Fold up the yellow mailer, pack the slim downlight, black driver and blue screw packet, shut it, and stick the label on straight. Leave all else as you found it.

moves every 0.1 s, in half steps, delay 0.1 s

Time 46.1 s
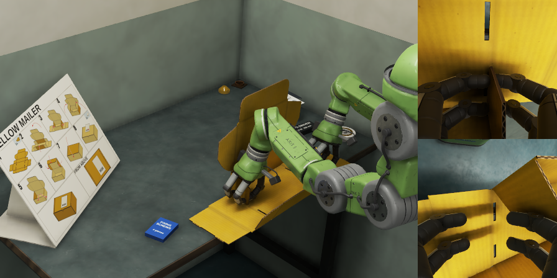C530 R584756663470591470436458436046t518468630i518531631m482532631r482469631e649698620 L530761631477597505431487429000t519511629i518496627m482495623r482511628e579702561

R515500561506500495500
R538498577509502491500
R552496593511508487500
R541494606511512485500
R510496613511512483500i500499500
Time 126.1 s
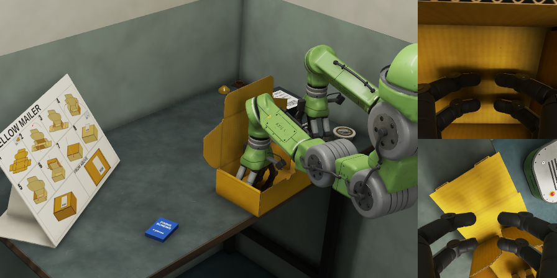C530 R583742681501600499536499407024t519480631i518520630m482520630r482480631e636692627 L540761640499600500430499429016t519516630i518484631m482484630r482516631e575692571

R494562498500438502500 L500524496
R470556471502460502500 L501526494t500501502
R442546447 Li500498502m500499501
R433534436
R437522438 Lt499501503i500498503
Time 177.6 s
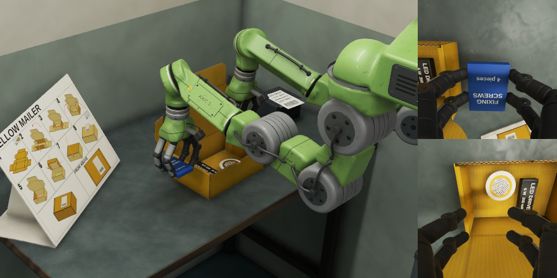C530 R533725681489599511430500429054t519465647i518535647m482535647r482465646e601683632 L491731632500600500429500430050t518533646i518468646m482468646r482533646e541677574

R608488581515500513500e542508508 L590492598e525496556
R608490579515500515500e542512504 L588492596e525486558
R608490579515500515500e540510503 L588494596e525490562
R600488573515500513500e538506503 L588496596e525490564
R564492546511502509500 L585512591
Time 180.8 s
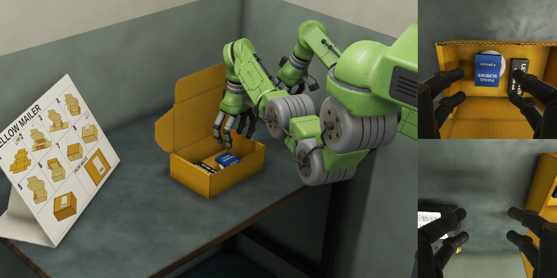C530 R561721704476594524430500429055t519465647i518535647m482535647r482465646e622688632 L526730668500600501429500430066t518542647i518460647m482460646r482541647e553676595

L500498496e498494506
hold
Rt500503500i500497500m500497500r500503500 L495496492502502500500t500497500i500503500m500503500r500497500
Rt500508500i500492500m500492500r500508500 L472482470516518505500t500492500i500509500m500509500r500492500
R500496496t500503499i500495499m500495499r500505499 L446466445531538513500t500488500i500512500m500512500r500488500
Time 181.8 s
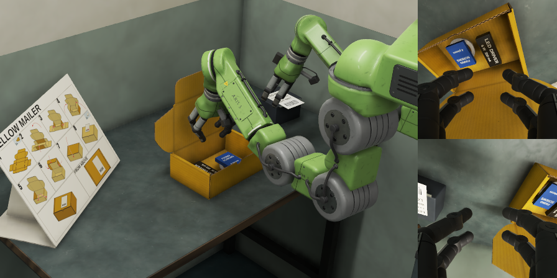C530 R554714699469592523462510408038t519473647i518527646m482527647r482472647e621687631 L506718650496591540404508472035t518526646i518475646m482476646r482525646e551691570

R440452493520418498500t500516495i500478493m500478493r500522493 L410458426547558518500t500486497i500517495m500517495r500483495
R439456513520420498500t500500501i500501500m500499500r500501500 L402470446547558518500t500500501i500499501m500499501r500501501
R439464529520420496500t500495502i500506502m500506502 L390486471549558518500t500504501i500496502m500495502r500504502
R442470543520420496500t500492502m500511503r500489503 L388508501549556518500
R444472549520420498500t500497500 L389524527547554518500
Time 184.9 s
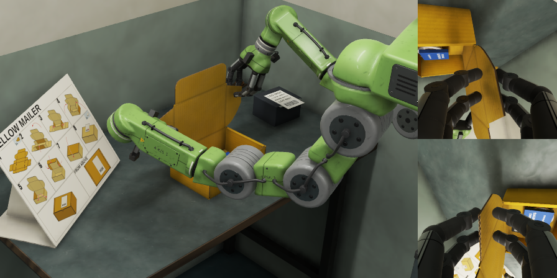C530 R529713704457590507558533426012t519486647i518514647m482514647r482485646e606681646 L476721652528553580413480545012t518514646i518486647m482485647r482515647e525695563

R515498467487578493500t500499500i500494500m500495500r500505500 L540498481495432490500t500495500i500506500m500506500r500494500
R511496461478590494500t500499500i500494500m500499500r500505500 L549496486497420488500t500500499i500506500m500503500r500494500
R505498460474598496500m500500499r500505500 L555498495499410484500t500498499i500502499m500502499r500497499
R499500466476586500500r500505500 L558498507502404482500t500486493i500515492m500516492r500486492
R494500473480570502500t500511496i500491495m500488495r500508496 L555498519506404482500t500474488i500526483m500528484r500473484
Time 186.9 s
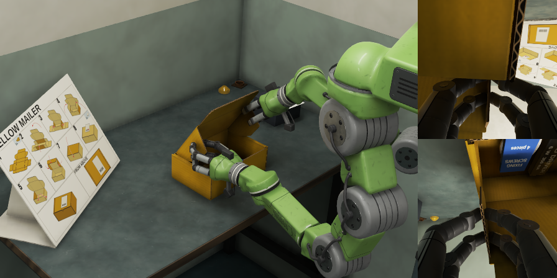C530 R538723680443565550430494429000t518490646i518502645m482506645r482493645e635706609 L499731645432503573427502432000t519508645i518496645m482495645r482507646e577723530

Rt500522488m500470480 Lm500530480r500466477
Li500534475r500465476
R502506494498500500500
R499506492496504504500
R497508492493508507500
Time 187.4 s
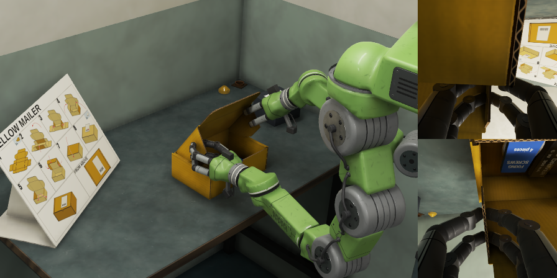C530 R538723680442564551430494429000t519490645i518503645m482505645r482493645e636707609 L499731645432501573427501432000t519508645i518496645m482494645r482507646e577724531

R495506490491510509500i500466474
R495506492493508507500 L502498500
R497506494496504504500
Ri500467476
hold
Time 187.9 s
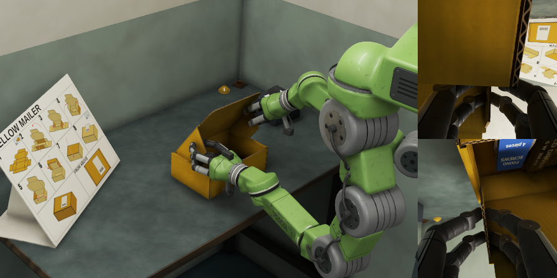C530 R538723679443563552425486435000t519490646i518502645m482506645r482493645e636707608 L499731645432501573427501432000t519509645i518496645m482495645r482507646e577724531

hold
Rt500512495i500481490m500484492r500519491
Rt500499500i500499500m500499500r500501500
Ri500501500m500501500r500499500
Rt500499500i500502500m500501500r500499500
Rt500499499m500502499r500500499
Rt500498499i500502499m500503499r500499499
Rt500492500i500514501m500511501r500491500
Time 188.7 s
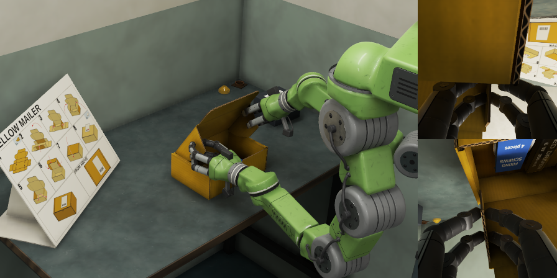C530 R537724679443564551426486435003t519486646i518504645m482508645r482489646e636707608 L499731645432501573427501432000t519508645i518496645m482495645r482507646e577724531

Rt500484500i500520501m500517501r500483500
Rt500478500i500524502m500520502r500477500 Lt499477487i500535474m500529481
Ri500518501m500516501r500484501 Lr500464475
Rt500495500m500510500r500492500
Rt500503501
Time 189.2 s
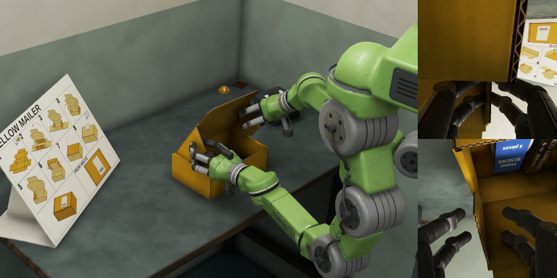C530 R537724679442564551426486434051t519463646i518529647m482529647r482468647e636707608 L499731645432502573427501432000t518508645i518496645m482494645r482507646e577724531

R509490493
R522476482m500501500
R532466473t500501500i500501500
R537462469
R543466490501492494500
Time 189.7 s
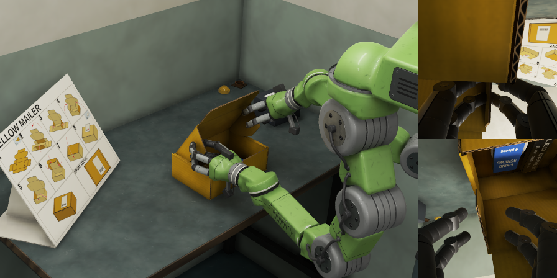C530 R542719675442563551426486434050t519467647i518532647m482532647r482467646e639707606 L499731645432502573427501432000t518508645i518496645m482494645r482507646e577724531

R552478530501476486500
R555480565502460474500
R548466574505446466500
R523444556505438462500e436456587
R490426527505436460500e419444600
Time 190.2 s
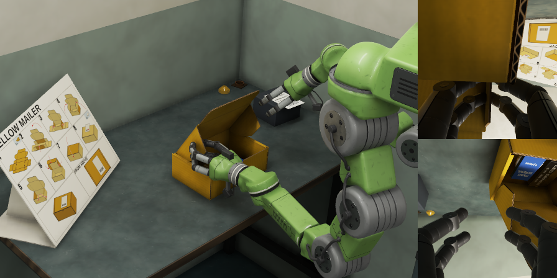C530 R553712685442574535448500414050t519467647i518533647m482532647r482467646e638702611 L499731645432502573427501432000t518508645i518496645m482494645r482507646e577724531

R462418503506436458500e410426595
R445420487506436458500
R436432475506436458500
R429446464506436458500
R421462455506436458500
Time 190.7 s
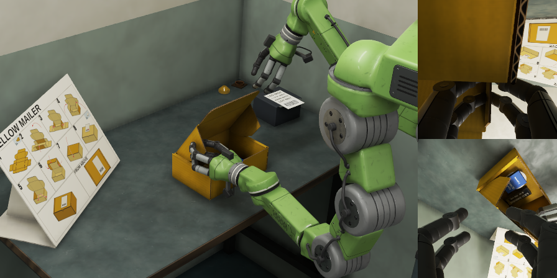C530 R540693682463593507513513402050t519467647i518533647m482532647r482467646e611676634 L499731645432502573427501432000t518508645i518496645m482494645r482507646e577723531

R418476449505436460500
R418486447505436460500
R418490447505436460500
R418490445505448468500
R421490443504468482500 Lt500478488i500535473m500529482r500464474
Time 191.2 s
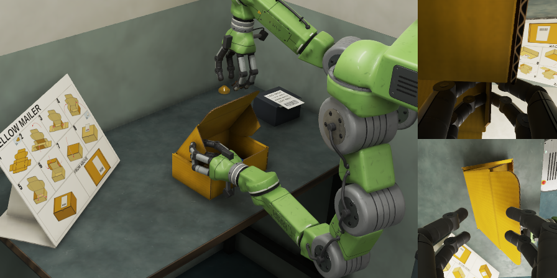C530 R521690670494600499563503422050t519467647i518533647m482532647r482467646e590657635 L499731645432502573427501432000t518508645i518496645m482494645r482507646e577723531

R440492455502484494500
R470496477
R494500496502500502500
R504500502
hold
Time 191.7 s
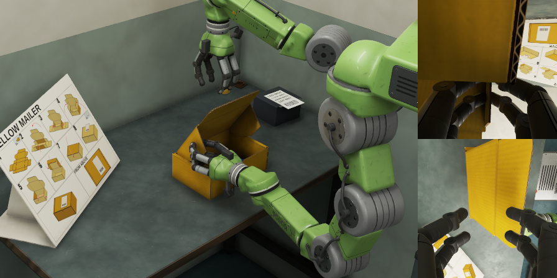C530 R511688663501600500571500430050t519467647i518533647m482532647r482467646e578649633 L499731645432502573427501432000t518509645i518496645m482494645r482507646e577723531

R508516497
R517544487500504500500
R528560474502504502500
R537554465504504504500
R537548465506502504500
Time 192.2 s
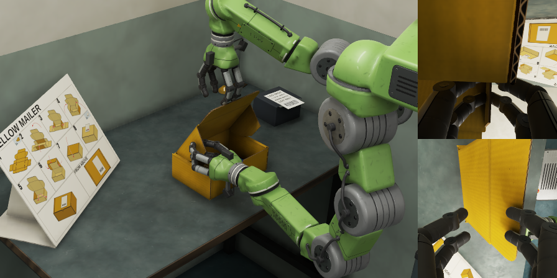C530 R515698659498600502570502428049t519467647i518532647m482532646r482467646e584661629 L499731645432502573427501432000t518508645i518496645m482494645r482507646e577723530

R528550472506500504500m500501500e538558473
R517556483507500507500e532554479
R506556497509500509500i500503501m500503501e525552484
R498554506509500507500i500503501m500503501
R489546513506500504500i500503501m500503501
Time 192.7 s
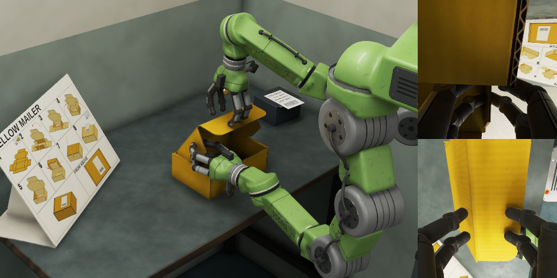C530 R519709655492599508569511428050t519467647i518532646m482532646r482467646e591672624 L499731645432501573427501432000t519508646i518496645m482494645r482507646e577724531

R489534513504500502500
R493518509
hold
R502502500
hold
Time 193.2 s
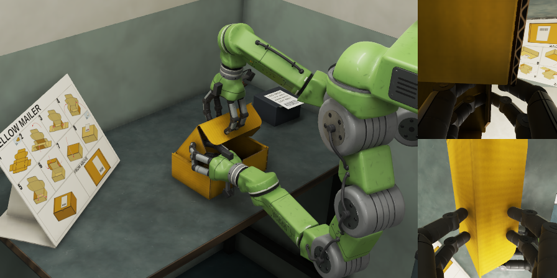C530 R517715657491599510569513429052t519467647i518535647m482534647r482467646e591676624 L499731645432502573427502432000t519508646i518496645m482494645r482507646e577724531

Ri500499500
Rm500499500
L500500500
hold
Ri500498499
Rm500499499 Lt500478489m500528483
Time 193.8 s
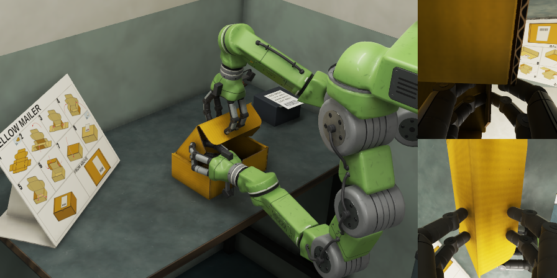C530 R517715657491599510569514429051t519467647i518534646m482534647r482467646e591677624 L499731645432502573427502432000t519508646i518496645m482494645r482507646e577724531

Rm500498499
Ri500498500 Lt500483492i500528481m500522488r500472482
Lt500494498i500511495m500508497r500489496
Rm500498500 Lt500501499i500499500m500499500r500501500
Lt500501499
Lt500502499i500499499m500499499r500501499
Lt500502499i500499499m500499499r500501499
Lt500506500i500493500m500493500r500507500
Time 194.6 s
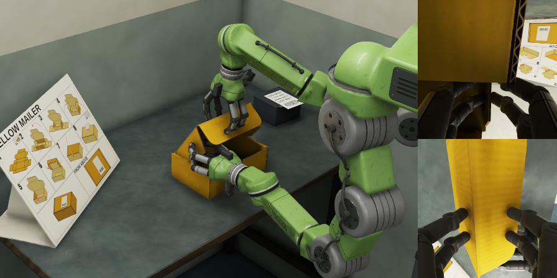C530 R517715657491599510569513429051t519467647i518534646m482533646r482467646e591677624 L499731645432502573427501432003t519512645i518493645m482491646r482509646e577724531

Ri500498501m500498501 Lt500507501i500488501m500490501r500509500
Lt500504501i500490501m500492501
Lt500502501
Ri500498500m500499500 L504500496
L520498480
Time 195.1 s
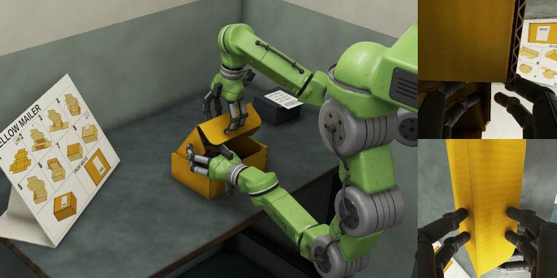C530 R517715657491599510569513429050t519467647i518533647m482533647r482467646e591677624 L499731645432502573427501432020t519518647i518482646m482483646r482518646e577724531

L537498461
L548498452i500500501
L544496452498500500500
L521496462478500502500
Ri500498499 L498496474458500502500
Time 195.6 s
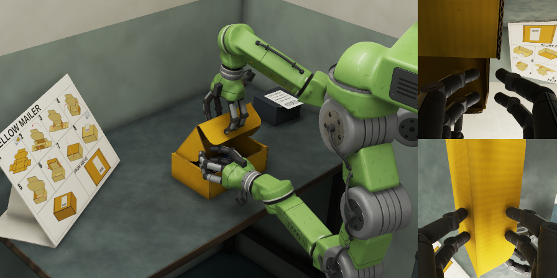C530 R517715657491599510569513429050t519467647i518533647m482532647r482467646e591677624 L508731635432504573427500432021t519518647i518482647m482482646r482518646e581723520

L486494481446500501500
Re500504500 L482494480434500500500e497440516
Ri500499500 L478494476420502501500
Rm500500499 L478494476410504500500
L478496476408504500500
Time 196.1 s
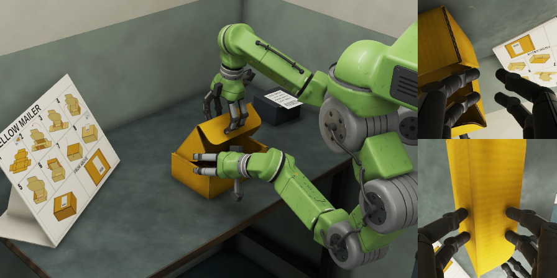C530 R517715657491599510569513429050t519467647i518532646m482533647r482467646e591677624 L503731628432542560427461444020t519518647i518482647m482482646r482518646e582708521

L475500488424524498500e469484564
Rm500501500 L469508505451552488500e469498556
L466512521469572481500e459498557
L469508532478578478500
Ri500499500 L479508538478580478500
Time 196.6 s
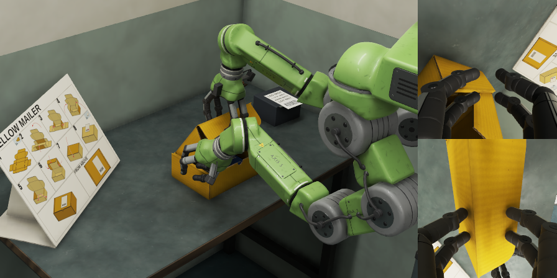C530 R517715657491599510569513429050t519467647i518533646m482533646r482467646e590677624 L496735629457573553414449500020t519518647i518482647m482482646r482519646e574703536

L484508541478580478500
Ri500500501 L490508543478578478500
L492508542478574478500
L495512532483558483500
Ri500499500 L499524516
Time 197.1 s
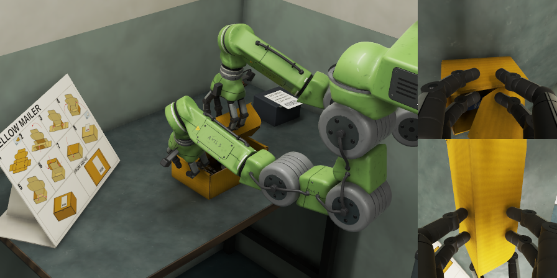C530 R517715658491599510569514429051t519467647i518533647m482533646r482467646e591677624 L494738639509587549429472564020t519518647i518482647m482482646r482519646e549694556

R493510507494500496500 L504526502498508498500
R478526522485500487500 L506516497
R476536526485500487500 Lm500495503
R491540511500500502500m500499501 Lm500492504r500499501
R511538491513500515500i500497500 Lm500490504
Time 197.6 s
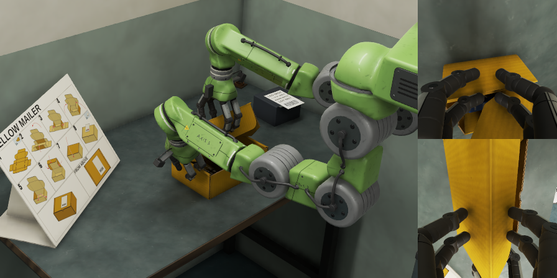C530 R513720661499600502569502428052t519467647i518535647m482534646r482467646e584671629 L494741640515587547433474570020t519518647i518482647m482488644r482519646e543692561

R519530484518500520500m500498501 Lm500489505
R517524485519500518500i500496499m500497500 Lm500488505
R515524489517500515500r500501501 Lm500487505
R513520491513498513500 Lm500485505
R508514495r500502501 Lm500484506
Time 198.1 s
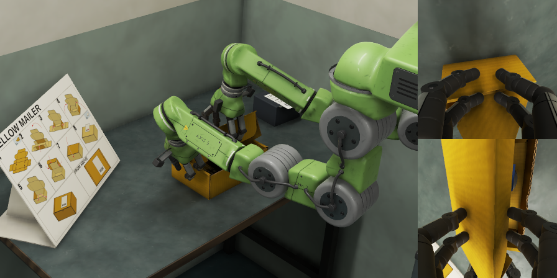C530 R516726658484597517568523430052t519466647i518533646m482534647r482466647e594687622 L493741640515587547433474570020t519518647i518482647m482488644r482518647e543692561

Rt500502499i500497500 Lm500483506
Rm500498500r500503500 Lm500482506
Lm500481505
R506512497504500504500t499502500i500496500r500503500 Lm500480505
R513526491513500513500t499502500m500497499 Lm500479505
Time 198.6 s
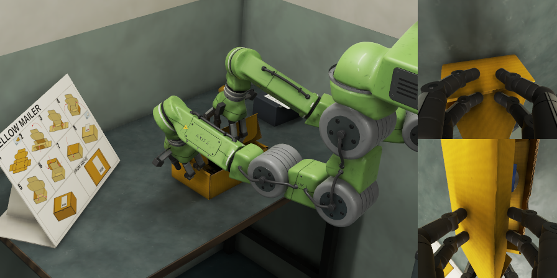C530 R516727658482597518567526431052t519466646i518534646m482534647r482466647e596690621 L493740640515587547433474570020t519518647i518482647m482487645r482518647e543692561

R517536485521500518500r500503500 Lm500478505
R519536484521500518500t500502500 Lm500478505
R517530485508500505500 Lm500477505
R515524487485500485500r500504499 Lm500476505
R513518489468500469500t500505499i500493499m500494499r500508498 Lm500475505
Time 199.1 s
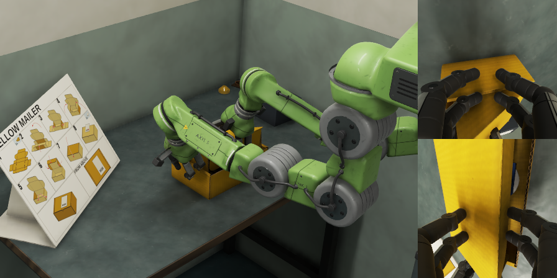C530 R519734655473592529564540434053t518465647i518534647m482533646r482464647e606702615 L493740640515587547433474570020t519518647i518482647m482486646r482518647e543691561

R509516493461500463500t500508499i500490499m500491499r500512498
R506518497461500463500t500507499i500491498r500514498 Lm500475505
R506520499466500469500t500506499i500489498m500490498 Lm500475505
R506522499476500476500t500507499i500487497m500487497r500516498 Lm500474505
R504514500487500487500t500497501i500501500m500502500r500502501
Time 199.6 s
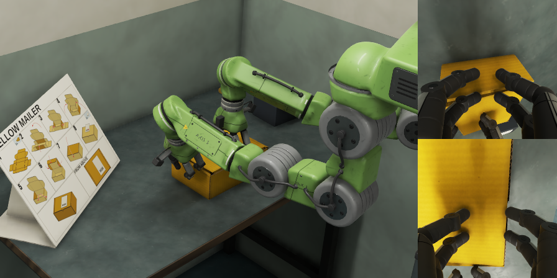C530 R521739653500600500569500428041t518471646i518528646m482528646r482470645e593687623 L493740640515587547433474569020t519518647i518482647m482484646r482518647e543691561

Rr500494501 Lm500474505
Rt500493502
Rt500493501r500492501 Lm500474505
R507486507498502500500t500501500i500496499m500496499r500502500 L508502501494498503500t500495500i500506500m500496503r500494500
R519450518498510504500t500511498i500482496m500482496r500516497 L508474503487496507500m500502501
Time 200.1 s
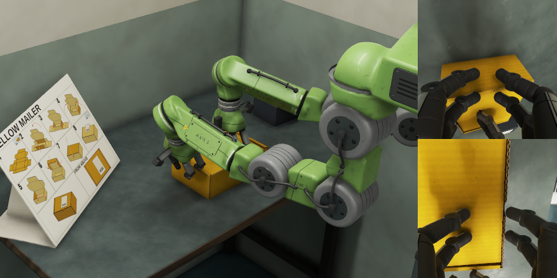C530 R522739652503600497569495428047t518469646i518532647m482533647r482469646e590684625 L493740640515587547433474569020t519518647i518482647m482483646r482518647e543691561

R535428535497530512500t500522494i500469490m500469490r500531490 L505446508479494512500t500495500i500506500m500505500r500494500
R558438553496562524500t500525491i500466486m500466486r500534486 L498428518468492521500t500495500i500506500m500508499r500494500
R573464564495586534500t500490503i500513504m500512504r500487504 L494426526458490527500t500495500i500506500m500507499r500494500
R576488571495592536500t500482506r500477508 L489432531456490526500t500495500i500506500m500506500r500493500
R550498548496562524500 L492456523470494518500t500495500i500506500m500506500
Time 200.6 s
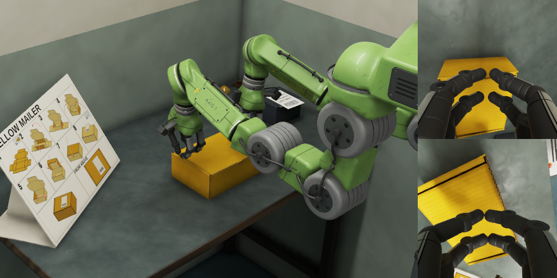C530 R533727664483598497529502404014t518482644i518512642m482513643r482487643e604684627 L492726643499597523432482571002t519509647i518491647m482489647r482508647e543682569

L495484510t500496500i500504499m500506500r500497499
R498498500 Lt500495498i500508497m500507497r500492497
Lr500493497
Li500507497
Lt500495498i500507497m500506497
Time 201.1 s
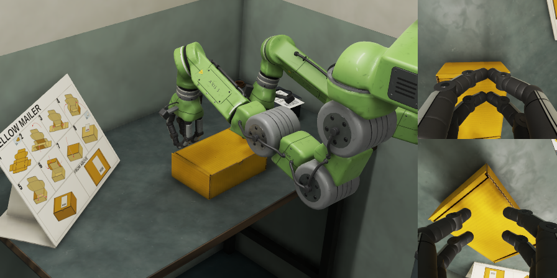C530 R536727669476597499511502401042t518471647i518529647m482528647r482472646e612688626 L490723645493599514432485572000t519506647i518494647m482493647r482505647e542676576

hold
R506500502500504502500 L502496500498500502500t500496498m500506498r500494497
R511500509499512506500 L500490504494498503500
R524502522499528512500 L499486506492496505500i500506497
R548506544496558522500 Lr500495497
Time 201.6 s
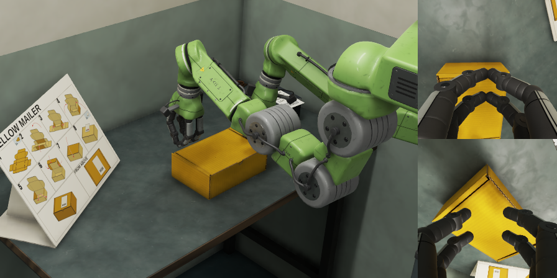C530 R538727670473596500505502400042t518471647i518529647m482529647r482472646e614689626 L490722646492599511431486571000t519506647i518494647m482492647r482505647e542675577

R569508562495584532500 L504496500m500505497
R576508571495594536500 Lt500497498
R576506573493592538500
R574508573483586541500 Lm500505498r500495498
R572510574474580544500
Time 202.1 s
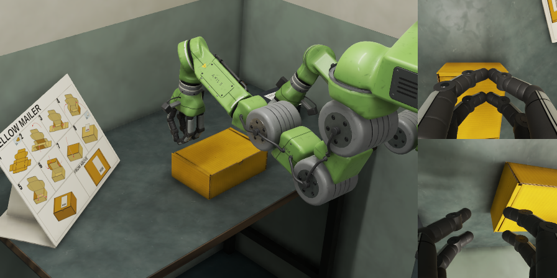C530 R555729688454586522438487423042t518471647i518529647m482529647r482472646e630698619 L490721646490599510431486571000t519507646i518495647m482492646r482505646e542674579

R574510577468574547500 Li500505498m500505498
R574510575466570549500
R574508573466570549500 Lr500496498
R574508573466570549500
R574508573466570549500 Li500504498m500504498
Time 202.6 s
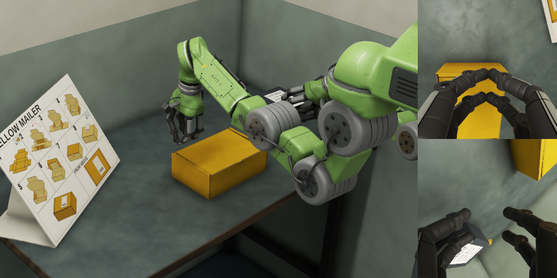C530 R575731710437570535424436491042t518471647i518529647m482529647r482472646e641702617 L490721646490599510431486571000t519507646i518495647m482492646r482505646e541674579

R572510572466570549500 Lt500497499
R570508572468572549500
R563508562470564544500
R537504535484538527500
hold
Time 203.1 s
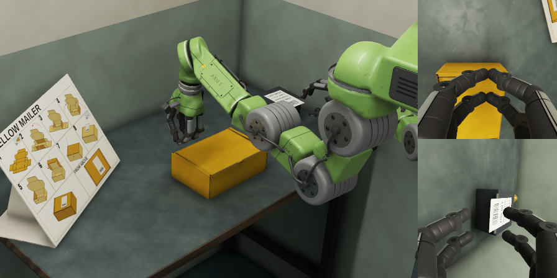C530 R590733727437557552462418543042t518471647i518529647m482529647r482472646e644704618 L490721646490599510431486571000t519507646i518494647m482492646r482505646e541674579

hold
R498496496 Lt500498498
hold
R500498498
R498500498 L500498496
R496500498
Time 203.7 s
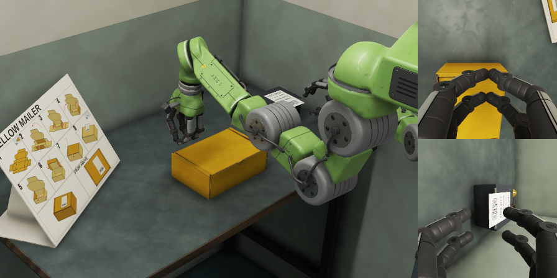C530 R591733727437556553464418544042t518471647i518529647m482529647r482472646e644704618 L490721646490599510431486571000t519508646i518495646m482492646r482505646e541674579

hold
Lr500497498
hold
hold
R478520524t500506500i500495500m500495500r500505500
R458540549
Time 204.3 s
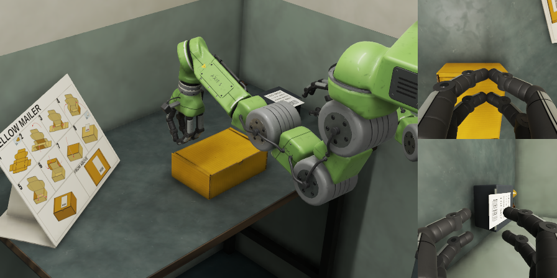C530 R590733727437557553463418544042t518471647i518529647m482529647r482472646e644704618 L490721646490599510431486571000t519508646i518495646m482493646r482505646e541674579

R453542556t500506500i500494500m500494500
R464532545500502500500t500501500i500498500m500498500r500501500
R471520534t500508498i500489497m500489497r500510498
R478510524t500501500i500498500m500498500r500502500 Li500503498
R487502513t500506498i500492498m500492498r500507498
